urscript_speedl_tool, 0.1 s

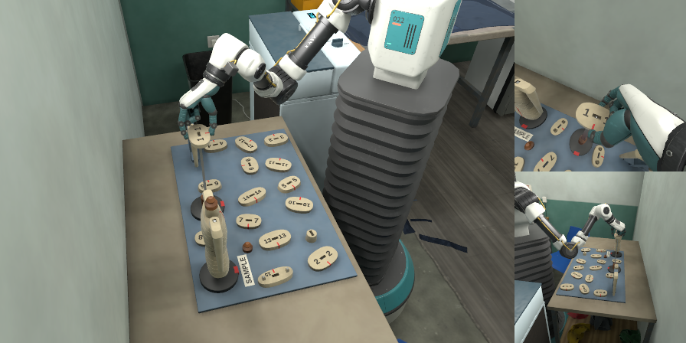R -154 677 881, 6 94 -33, -97 -3 -26, 33, tips 15 14 124, 16 79 125, 6 45 63, -10 43 56, -22 42 51. Base. Camera 979, 0 68 73, 100 0 0

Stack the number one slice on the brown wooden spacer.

speedl(in_tool([-0.009, 0.002, 0.021, 0.00, 0.00, 0.00]), a=5)
rq_move(208)
set_thumb([0.000, 0.000, 0.000])
set_index([0.000, 0.000, 0.000])
set_middle([0.000, 0.000, 0.000])
set_ring([0.000, 0.000, 0.000])
set_little([0.000, 0.000, 0.000])
set_base([0.000, 0.000, 0.00])
